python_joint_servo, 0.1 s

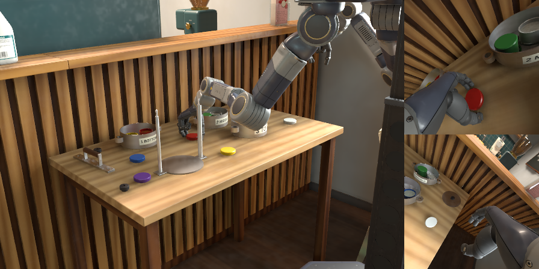R joints 77 42 -54 125 45 -103 10, 401 -319 255, 0 0 -100, 100 0 0, 53, tips 15 13 124, 24 81 125, 6 81 125, -10 40 66, -22 39 59. L joints 33 37 -61 67 12 -56 34, 610 202 15, -1 0 -100, -99 -12 0, 66, tips 15 -6 124, 24 -87 125, 6 -88 125, -10 -41 66, -21 -39 60. Torso joints 622. Base. Camera -556 1218 579, 69 -63 -34, -68 -73 -2
right.servo_j([1.342, 0.728, -0.940, 2.189, 0.789, -1.792, 0.179])
right.gripper.move(0.053)
right.move_thumb(0.015, 0.013, 0.124)
right.move_index(0.024, 0.081, 0.125)
right.move_middle(0.006, 0.081, 0.125)
right.move_ring(-0.010, 0.040, 0.066)
right.move_little(-0.022, 0.039, 0.059)
left.servo_j([0.574, 0.653, -1.064, 1.174, 0.212, -0.981, 0.600])
left.gripper.move(0.066)
left.move_thumb(0.015, -0.006, 0.124)
left.move_index(0.024, -0.087, 0.125)
left.move_middle(0.006, -0.088, 0.125)
left.move_ring(-0.010, -0.041, 0.066)
left.move_little(-0.021, -0.039, 0.060)
torso.move(0.622)
base.move(0.000, 0.000, 0.000)

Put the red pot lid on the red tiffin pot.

right.move_middle(0.006, 0.080, 0.125)
left.servo_j([0.575, 0.653, -1.064, 1.174, 0.212, -0.981, 0.599])
left.gripper.move(0.047)
left.move_thumb(0.015, -0.019, 0.124)
left.move_index(0.024, -0.075, 0.125)
left.move_middle(0.006, -0.076, 0.125)
